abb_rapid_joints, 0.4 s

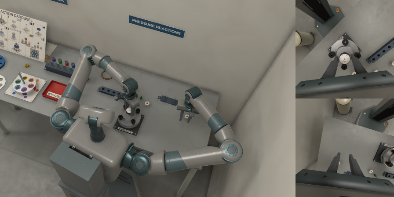R joints 124 60 -105 122 -69 94 45, 472 -321 201, 0 0 -100, -27 96 0, 36. L joints 101 17 -83 127 104 -92 -95, 393 9 141, 0 0 -100, 44 90 0, 51. Torso joints 584. Base. Camera -406 -425 1623, 52 21 -83, 46 -89 6
T_ROB_R: MoveAbsJ [124.0,60.2,-105.1,122.0,-68.5,93.6,44.5], vmax, fine, tool0;
T_ROB_R: g_MoveTo 35.7;
T_ROB_L: MoveAbsJ [100.7,17.2,-82.6,127.4,104.4,-92.1,-94.7], vmax, fine, tool0;
T_ROB_L: g_MoveTo 50.9;
Set_torso [584.3];
Set_base [0.0,0.0,0.0];

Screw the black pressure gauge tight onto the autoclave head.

T_ROB_L: MoveAbsJ [105.0,17.6,-87.1,127.2,106.0,-87.2,-37.1], vmax, fine, tool0;
Set_base [-0.1,0.0,0.0];
